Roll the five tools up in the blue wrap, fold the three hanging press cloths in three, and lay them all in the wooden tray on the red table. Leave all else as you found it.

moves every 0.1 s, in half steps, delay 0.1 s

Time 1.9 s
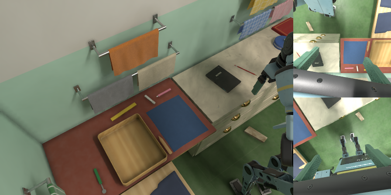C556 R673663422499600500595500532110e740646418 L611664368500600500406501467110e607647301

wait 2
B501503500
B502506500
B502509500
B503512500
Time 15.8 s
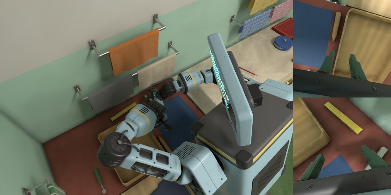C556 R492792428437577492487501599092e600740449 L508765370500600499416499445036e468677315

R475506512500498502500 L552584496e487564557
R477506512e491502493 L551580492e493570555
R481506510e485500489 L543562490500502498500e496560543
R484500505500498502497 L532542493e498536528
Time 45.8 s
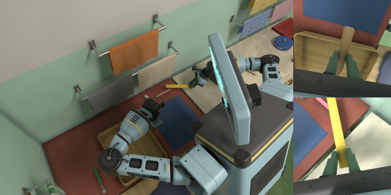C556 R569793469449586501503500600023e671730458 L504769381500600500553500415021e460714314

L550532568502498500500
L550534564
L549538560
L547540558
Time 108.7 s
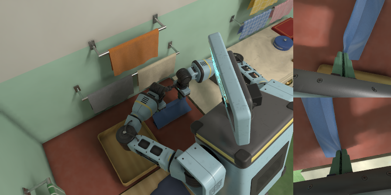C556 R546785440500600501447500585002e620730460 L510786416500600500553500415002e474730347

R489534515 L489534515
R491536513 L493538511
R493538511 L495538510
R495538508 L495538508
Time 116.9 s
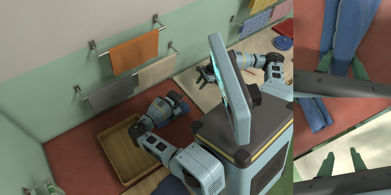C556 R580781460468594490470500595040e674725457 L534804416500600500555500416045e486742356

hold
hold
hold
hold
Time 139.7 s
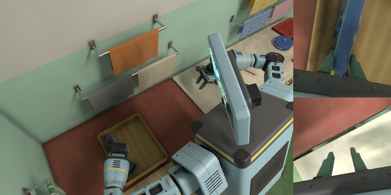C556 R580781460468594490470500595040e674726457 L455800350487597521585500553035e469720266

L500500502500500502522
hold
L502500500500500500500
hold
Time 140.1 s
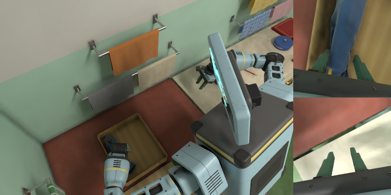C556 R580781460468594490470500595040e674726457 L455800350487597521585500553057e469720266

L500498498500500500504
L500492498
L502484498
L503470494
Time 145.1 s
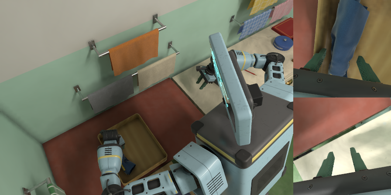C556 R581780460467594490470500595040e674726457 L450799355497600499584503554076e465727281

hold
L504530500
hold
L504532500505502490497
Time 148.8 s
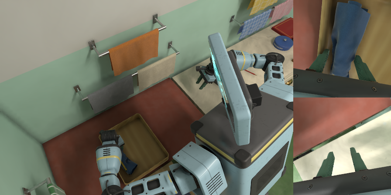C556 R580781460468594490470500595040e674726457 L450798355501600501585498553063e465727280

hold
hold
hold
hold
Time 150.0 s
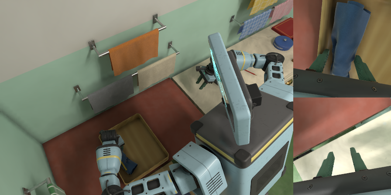C556 R580781460468594490470500595040e674726457 L450798355501600501585499553063e465727280

hold
hold
hold
hold
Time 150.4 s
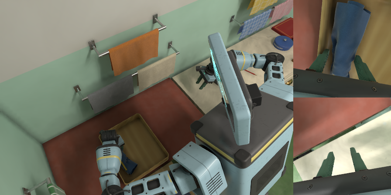C556 R580781460468594490470500595040e674726457 L450798355501600501585499553063e465727280

hold
hold
hold
hold
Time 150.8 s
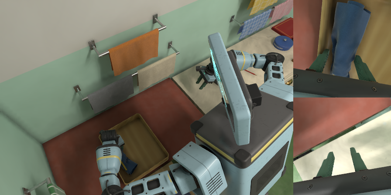C556 R580781460468594490470500595040e674726457 L450798355501600501585499553063e465727280

hold
hold
hold
hold
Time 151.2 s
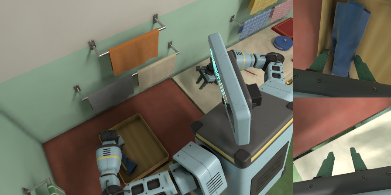C556 R580781460468594490470500595040e674726457 L450798355501600501585499553063e465727280

hold
hold
hold
hold
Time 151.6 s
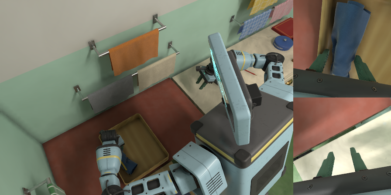C556 R580781460468594490470500595040e674726457 L450798355501600501585499553063e465727280

hold
hold
hold
hold
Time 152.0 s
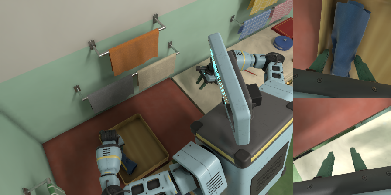C556 R580781460468594490470500595040e674726457 L450798355501600501585499553063e465727280

hold
hold
hold
hold
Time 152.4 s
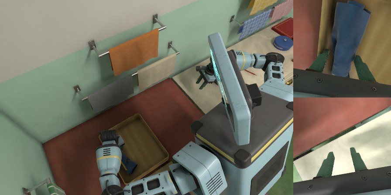C556 R580781460468594490470500595040e674726457 L450798355501600501585499553063e465727280

hold
hold
hold
hold
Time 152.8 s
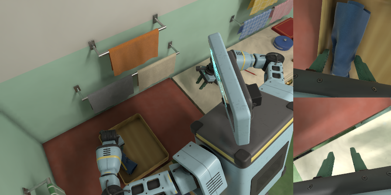C556 R580781460468594490470500595040e674726457 L450798355501600501585499553063e465727280

hold
hold
hold
hold
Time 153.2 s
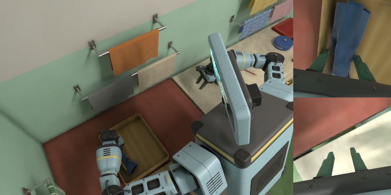C556 R580781460468594490470500595040e674726457 L450798355501600501585499553063e465727280

hold
hold
hold
hold
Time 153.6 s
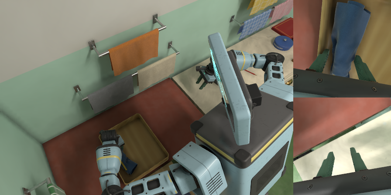C556 R580781460468594490470500595040e674726457 L450798355501600501585499553063e465727280

hold
hold
hold
hold
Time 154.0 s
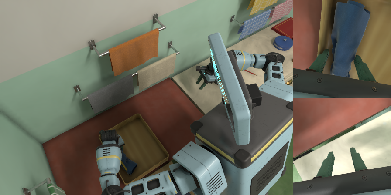C556 R580781460468594490470500595040e674726457 L450798355501600501585499553063e465727280

hold
hold
hold
hold
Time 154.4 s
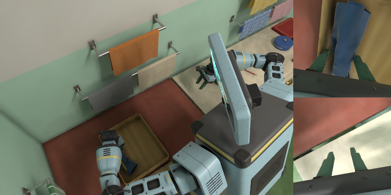C556 R580781460468594490470500595040e674726457 L450798355501600501585499553063e465727280

hold
hold
hold
hold
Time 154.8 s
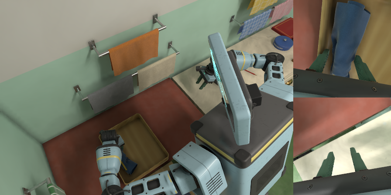C556 R580781460468594490470500595040e674726457 L450798355501600501585499553063e465727280

hold
hold
hold
hold
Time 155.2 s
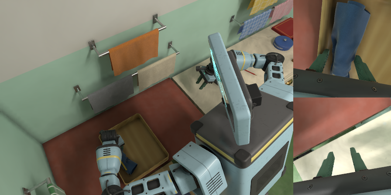C556 R580781460468594490470500595040e674726457 L450798355501600501585499553063e465727280

hold
hold
L506502497500502498500
L506496497498502498500
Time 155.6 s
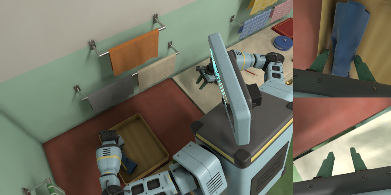C556 R580781460468594490470500595040e674726457 L450798355501600501585499553063e465727280

L504492500
L502490502
L508494501
L514498503
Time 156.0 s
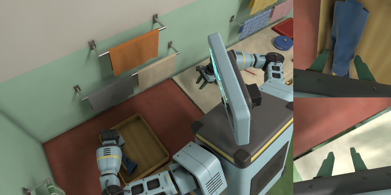C556 R580781460468594490470500595040e674726457 L451797355502600500585499553062e465727280

L512504501
L506508499
hold
hold
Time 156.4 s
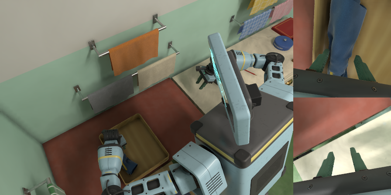C556 R580781460468594490470500595040e674726457 L453798355502600500585499553062e465727280

hold
hold
hold
hold
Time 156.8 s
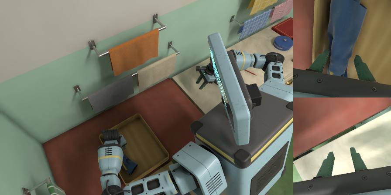C556 R580781460468594490470500596040e674726457 L453798355502600500585498553062e465727280

L500502500
L500506500
L500508500
L500506500
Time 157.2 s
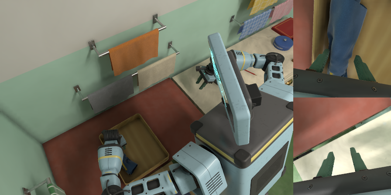C556 R580781460468594490470500595040e674726457 L453798355502600500585498553062e465727280

L500506500
L500506500
L500506500
L500506500
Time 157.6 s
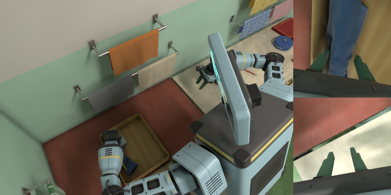C556 R580781460468594490470500595040e674726457 L453800355502600500585498553062e465728280

L500508500
L500508500
L500506500
L500506500
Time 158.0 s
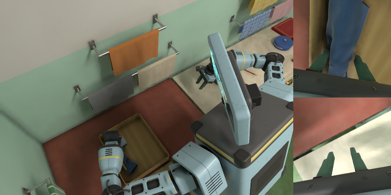C556 R580781460468594490470500595040e674726457 L453801355502600500585498553062e465728280

L500506500
L500506500
L500504500
hold
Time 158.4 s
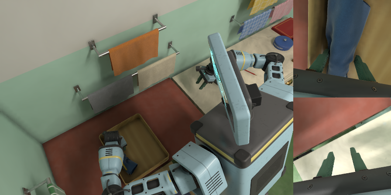C556 R580781460468594490470500595040e674726457 L453802355502600500585498553062e465729280

hold
hold
hold
L500500500500498502497
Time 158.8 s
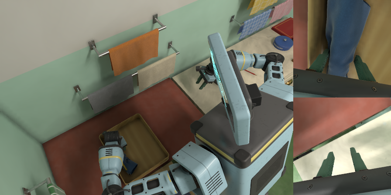C556 R580781460468594490470500595040e674726457 L453802355502600500585498553062e465729280

L500500500500498504500
L500502500500500504497
hold
L500500500500500500497
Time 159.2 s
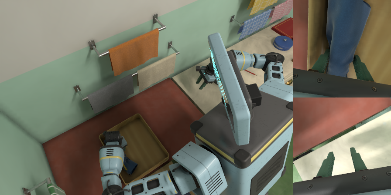C556 R580781460468594490470500595040e674726457 L453803355499600500585500553056e465729280

hold
L500500500500500500497
hold
L500500500500500500497
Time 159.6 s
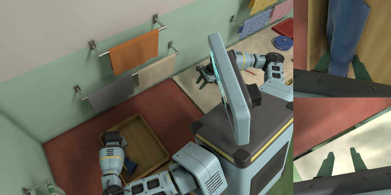C556 R580781460468594490470500595040e674726457 L453802355499600500585500553051e465729280

hold
hold
hold
L500490500
L500476500
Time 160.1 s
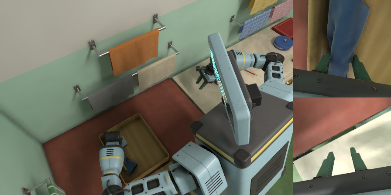C556 R580781460468594490470500595040e674726457 L453802355500600500585500553048e465728280

L502464502498500500497
L502456502498500498496
L502452502
L502454502500502500497
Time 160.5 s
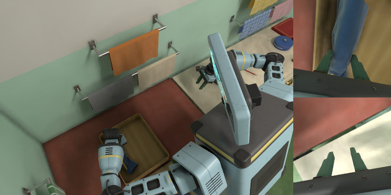C556 R580781460468594490470500595040e674726457 L453793355500600500585500553044e465726279

L504454502
L506460503500502500497
L504478504
L500494500500500500497
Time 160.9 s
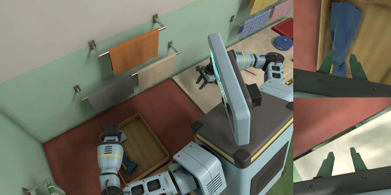C556 R580781460468594490470500595040e674726457 L454785356500600500585500552038e464724279

L500500500
L500500500500500500497
hold
L500500500500500500497
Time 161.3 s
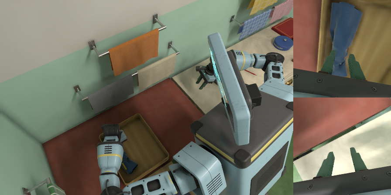C556 R580781460468594490470500595040e674726457 L454784356500600500585500552032e464724279

hold
L500500500500500500497
hold
L500500500500500500497
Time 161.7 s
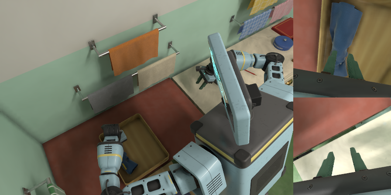C556 R580781460468594490470500595040e674726457 L454784356500600500585500552026e464724279

hold
L500500500500500500497
hold
L500500500500500500497
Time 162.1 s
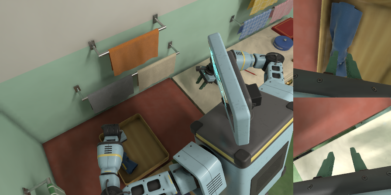C556 R580781460468594490470500595040e674726457 L454784356500600500585500552020e464724279

hold
L500500500500500500497
hold
L500500500500500500497
